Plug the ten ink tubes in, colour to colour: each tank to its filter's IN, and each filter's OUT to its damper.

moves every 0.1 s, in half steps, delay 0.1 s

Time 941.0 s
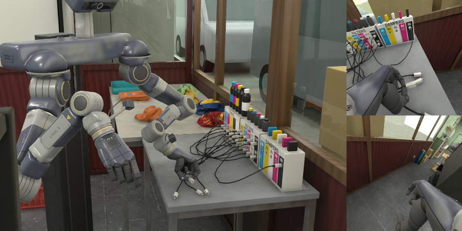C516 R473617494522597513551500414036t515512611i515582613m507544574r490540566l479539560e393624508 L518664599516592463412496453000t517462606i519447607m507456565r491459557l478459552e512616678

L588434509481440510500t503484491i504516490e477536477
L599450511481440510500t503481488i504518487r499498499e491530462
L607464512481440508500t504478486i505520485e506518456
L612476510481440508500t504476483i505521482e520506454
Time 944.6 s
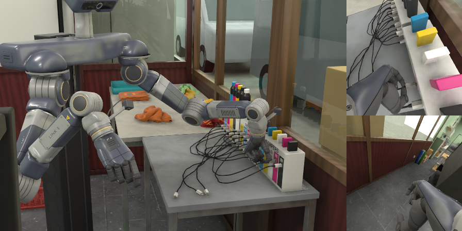C516 R472617494522597513551500414036t515512611i515582613m507544574r490540566l479539560e393624508 L591652607542585469535453419000t515461606i519447608m507454562r490456556l478458551e524612650

L511494507
L513494510501498496500
L515492510501496492500
L519494509501496490500
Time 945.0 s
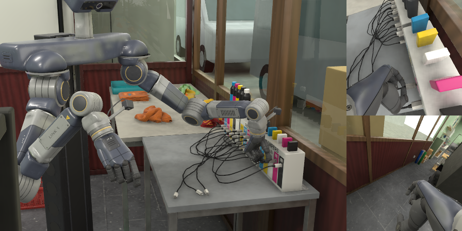C516 R472617494522597513551500414036t515512611i515582613m507544574r490540566l479539560e393624508 L591652608543585470535453419000t515461606i519447608m507454562r490456556l478458551e524612650

L525494507501496490500
L527494508501496490500
L531492510
L527492510501498494500
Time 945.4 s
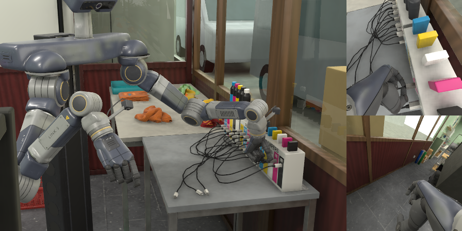C516 R472617494522597513551500414036t515512611i515582613m507544574r490540566l479539560e393624508 L593652608547583472535453419000t515461606i519446608m507454562r490456556l478458551e524613650

L531490512
L535490513
hold
L535490513
